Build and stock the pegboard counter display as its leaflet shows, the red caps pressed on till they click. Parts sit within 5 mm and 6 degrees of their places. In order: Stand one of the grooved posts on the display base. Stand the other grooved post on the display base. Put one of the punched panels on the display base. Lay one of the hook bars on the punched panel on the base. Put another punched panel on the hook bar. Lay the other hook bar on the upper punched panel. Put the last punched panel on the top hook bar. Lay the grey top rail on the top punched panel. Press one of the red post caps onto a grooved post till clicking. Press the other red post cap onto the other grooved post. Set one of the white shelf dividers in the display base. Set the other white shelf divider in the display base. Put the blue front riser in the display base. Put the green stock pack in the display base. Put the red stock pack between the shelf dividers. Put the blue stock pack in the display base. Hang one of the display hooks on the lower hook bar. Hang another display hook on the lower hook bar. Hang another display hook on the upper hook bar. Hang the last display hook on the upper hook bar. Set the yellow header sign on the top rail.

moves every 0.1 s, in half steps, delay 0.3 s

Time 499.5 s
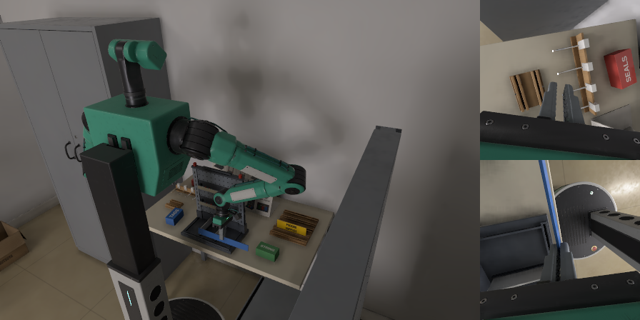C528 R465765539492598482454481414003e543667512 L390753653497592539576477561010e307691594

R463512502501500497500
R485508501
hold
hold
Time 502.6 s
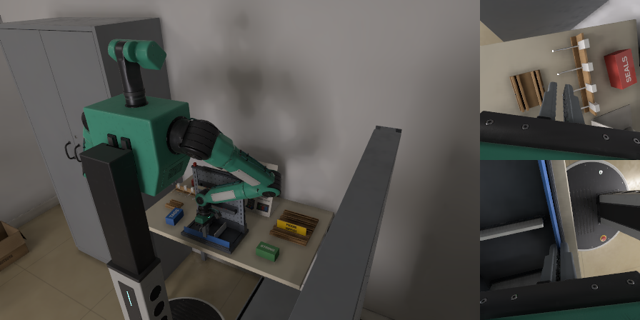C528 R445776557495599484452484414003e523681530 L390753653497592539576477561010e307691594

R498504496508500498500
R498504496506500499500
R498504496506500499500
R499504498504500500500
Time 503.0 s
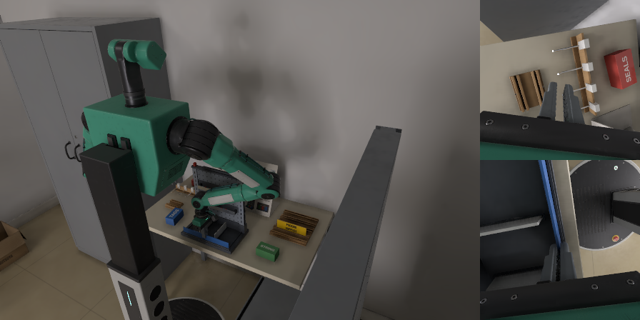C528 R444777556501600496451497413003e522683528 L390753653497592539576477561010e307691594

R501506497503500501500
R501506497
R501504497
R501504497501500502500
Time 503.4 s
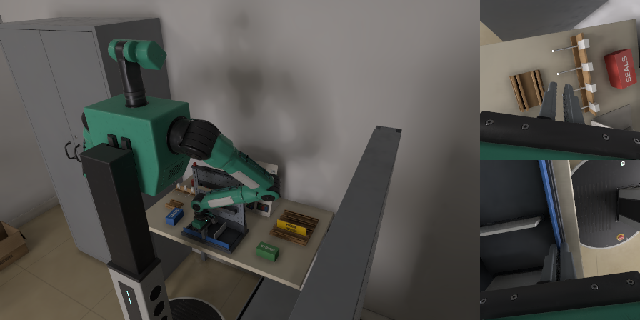C528 R444778556502600500451501413003e522684527 L390753653497592539576477561010e307691594

hold
hold
R501498497500500500500
hold
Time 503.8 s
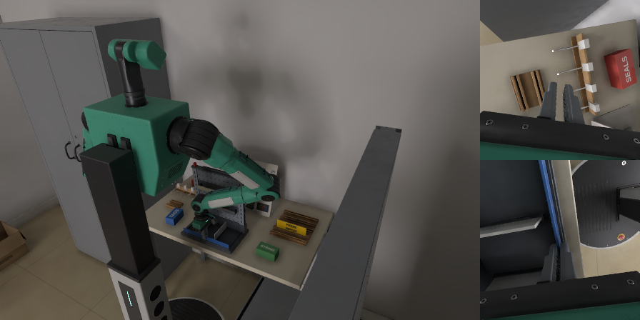C528 R444778556502600500451501413003e522684526 L390753653497592539576477561010e307691594

hold
R499500498
R499500498500500500510
R499498498500500500506
hold
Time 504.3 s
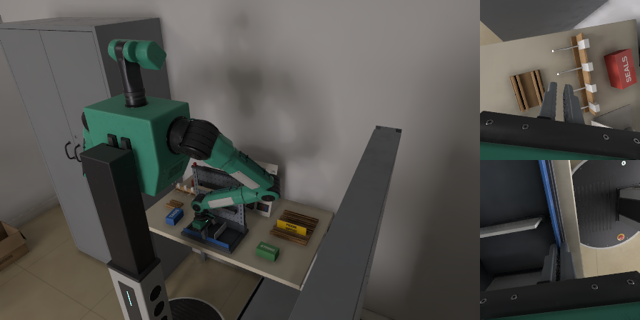C528 R444778556502600500451501413003e522684526 L390753653497592539576477561010e307691594

hold
R501500497
hold
R501494497500500500503
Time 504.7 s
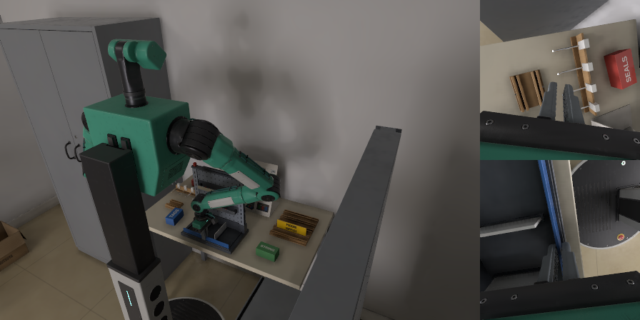C528 R444778556502600500451501413008e522684526 L390753653497592539576477561010e307691594

R501482497501500502500
R501466497
R505452496
R515444490499500498500
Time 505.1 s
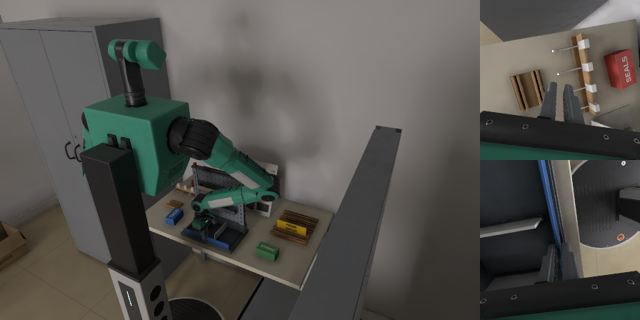C528 R444778556502600500451501413011e522684526 L390753653497592539576477561010e307691594

R537450480498502496500
R560460471498502496500
R581474466497502495500e556454464
R593484462497502493540e558448459
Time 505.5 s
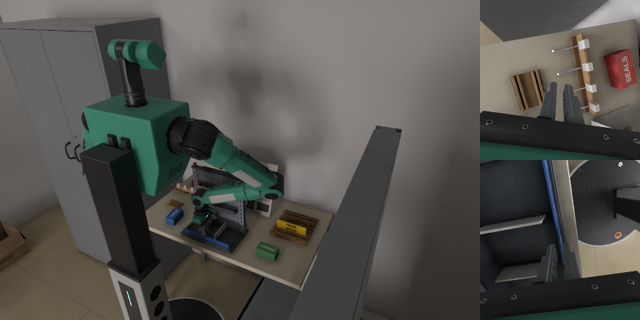C528 R445770556501600500451501413011e527680525 L390753653497592539576477561010e307691594

R597486462496500491540e554448454
R599486461493500490540e548448452
R601486465492502488540e544448457
R601488469491502486500
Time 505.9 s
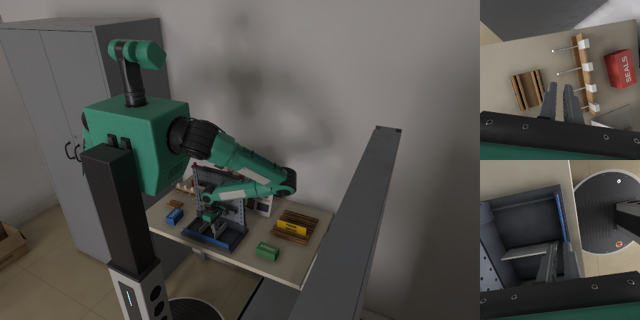C528 R462762549505600498450501414015e538671517 L390753653497592539576477561010e307691594

R602492473490500483500
R605496474488500479500
R605500478486500476500
R602508482485500474500e510480502
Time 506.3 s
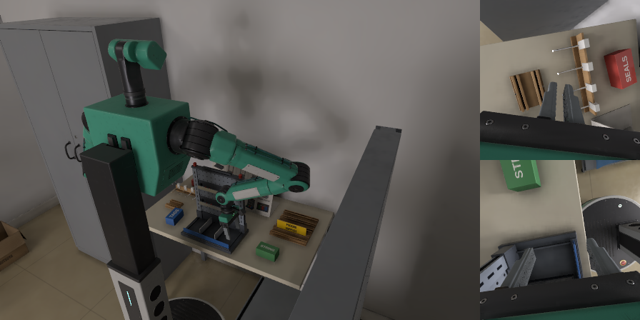C528 R484759541514599493449501414076e548660507 L390753653497592539576477561010e307691594

R592518484483500475500
R575524490487500477500
R546528494493500486500
R522522494497500493500
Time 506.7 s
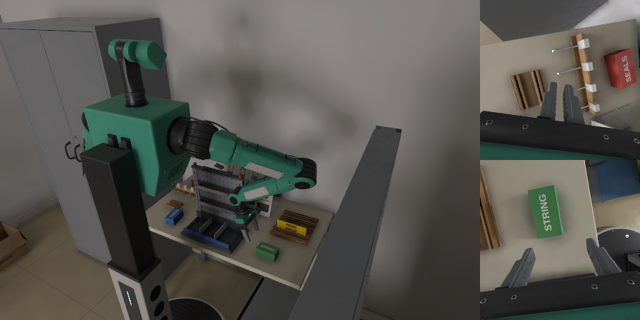C528 R508760536530594483450500414076e552653503 L390753653497592539576477561010e307691594

R507510497
hold
hold
hold
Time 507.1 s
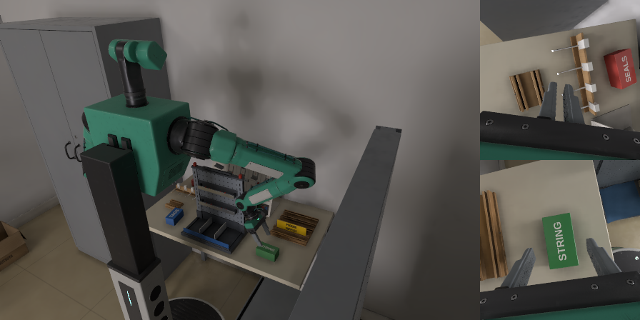C528 R519766535540588476450500414076e551655505 L390753653497592539576477561010e307691594

hold
R501512497
R503526496
R505536496
R505538496
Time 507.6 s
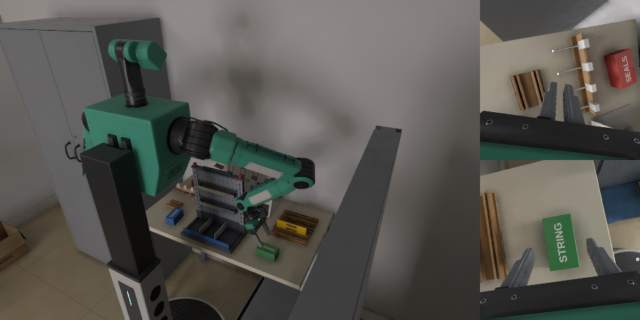C528 R520766535541588476450500414076e551655505 L390753653497592539576477561010e307691594

R506534495
R505528496500500500497
R505524496
R503518496
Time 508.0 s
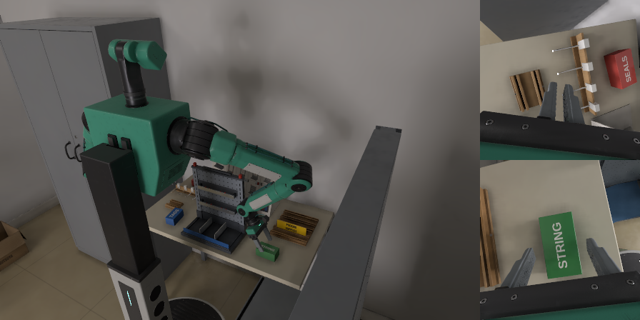C528 R521774534541588476450500414076e549659506 L390753653497592539576477561010e307691594

R501510497
hold
hold
R499498498500500500497
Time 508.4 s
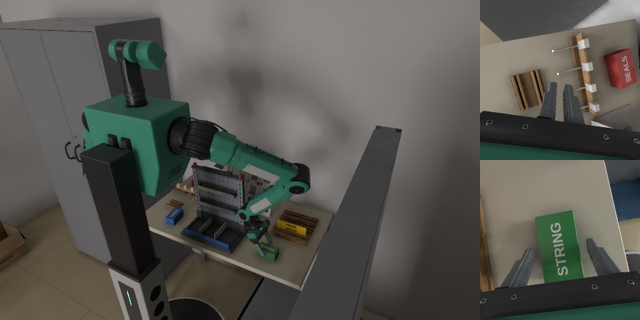C528 R522779534541588476450500414076e547662507 L390753653497592539576477561010e307691594

hold
R499498498500500500497
hold
R499498498500500500497
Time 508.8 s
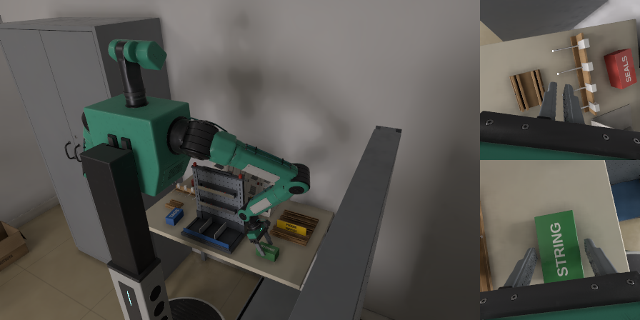C528 R522780534541588476450500414070e547662507 L390753653497592539576477561010e307691594

hold
R500498500500500500497
hold
R497498499500500500497
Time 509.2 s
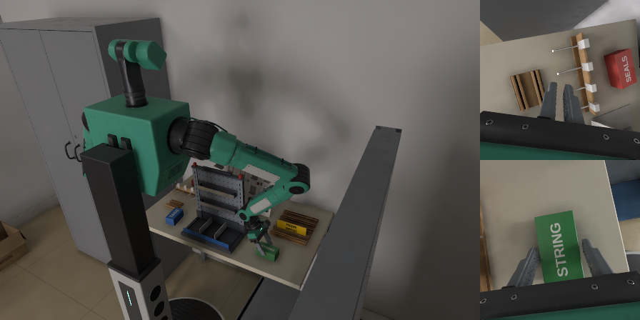C528 R522780534541588476450500414064e547662507 L390753653497592539576477561010e307691594

hold
R499500498500500500497
hold
R499498498500500500497
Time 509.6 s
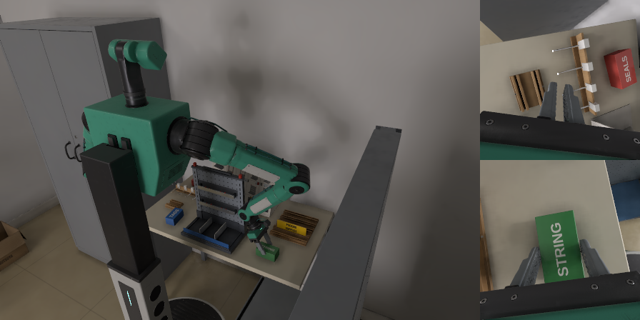C528 R522780534541588476450500414058e547662507 L390753653497592539576477561010e307691594

hold
R499496498e500496509
R499486498
R498474501
R499468498
